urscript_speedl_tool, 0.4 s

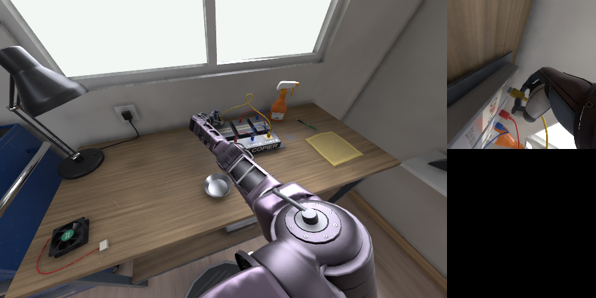R -1 466 660, 86 38 32, -38 7 92, 5, tips 15 26 91, 15 50 92, 5 38 53, -9 36 47, -18 35 43. Base. Head -39 46. Camera 524, 0 72 69, 100 0 0

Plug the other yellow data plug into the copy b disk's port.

speedl(in_tool([0.012, 0.001, 0.009, 0.00, 0.00, 0.00]), a=5)
rq_move(255)
set_thumb([0.001, 0.002, -0.002])
set_index([0.002, -0.003, -0.003])
set_middle([0.000, 0.000, 0.000])
set_ring([0.000, 0.000, 0.000])
set_little([0.000, 0.000, 0.000])
set_base([0.000, 0.000, 0.000])
set_head([0.00, 0.00])
